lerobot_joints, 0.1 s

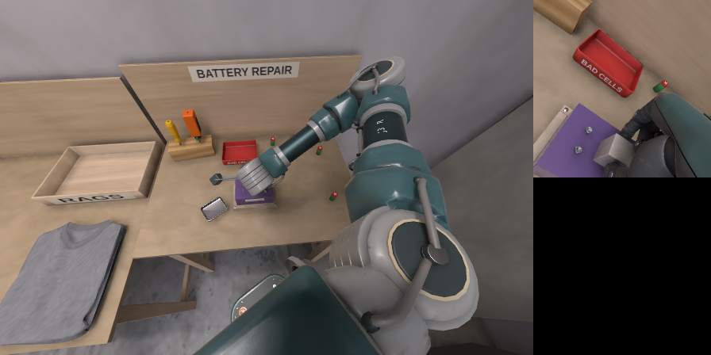R joints 94 55 -128 133 -148 82 -57, 423 -199 100, 0 -1 -100, 87 -50 0, 13, tips 15 26 124, 15 65 125, 6 44 74, -10 40 66, -21 39 59. Torso joints 803. Base. Head -35 56. Camera 111 -45 652, 46 -31 -83, -57 -82 0
{"j1.pos": 93.6, "j2.pos": 54.8, "j3.pos": -127.5, "j4.pos": 132.8, "j5.pos": -147.8, "j6.pos": 82.3, "j7.pos": -57.3, "grip.pos": 14, "thumb_x.pos": 14.8, "thumb_y.pos": 26.0, "thumb_z.pos": 124.3, "index_x.pos": 14.9, "index_y.pos": 65.0, "index_z.pos": 125.4, "middle_x.pos": 6.4, "middle_y.pos": 43.5, "middle_z.pos": 74.1, "ring_x.pos": -9.7, "ring_y.pos": 40.2, "ring_z.pos": 65.8, "little_x.pos": -21.4, "little_y.pos": 38.8, "little_z.pos": 59.3, "t1.pos": 802.8, "forward.pos": 0.0, "left.pos": 0.0, "turn_left.pos": 0.0, "pan.pos": -34.6, "tilt.pos": 56.1}

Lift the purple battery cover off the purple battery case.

{"j1.pos": 93.7, "j2.pos": 54.9, "j3.pos": -127.5, "j4.pos": 132.9, "j5.pos": -147.7, "j6.pos": 82.3, "j7.pos": -57.3, "grip.pos": 0, "thumb_x.pos": 15.8, "thumb_y.pos": 41.2, "thumb_z.pos": 120.3, "index_x.pos": 17.0, "index_y.pos": 50.9, "index_z.pos": 120.9, "middle_x.pos": 6.4, "middle_y.pos": 43.5, "middle_z.pos": 71.7, "ring_x.pos": -9.7, "ring_y.pos": 40.2, "ring_z.pos": 63.3, "little_x.pos": -20.4, "little_y.pos": 38.8, "little_z.pos": 56.3, "t1.pos": 802.8, "forward.pos": 0.0, "left.pos": 0.0, "turn_left.pos": 0.0, "pan.pos": -34.5, "tilt.pos": 56.1}
